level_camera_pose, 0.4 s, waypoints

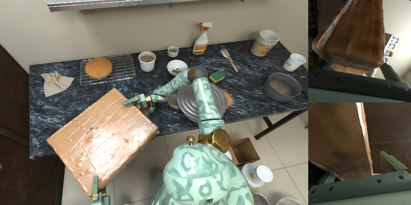R -147 826 492, -93 14 -33, -9 -98 -17, 110. L -249 863 96, -16 -7 99, -3 -100 -7, 110. Camera 1779, 2 84 54, 100 -2 0
R463707373407514467491402483110 L438716274484493599497400493110

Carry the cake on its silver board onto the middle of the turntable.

R464706372407514467492402479110 L439720273485491598498400491110
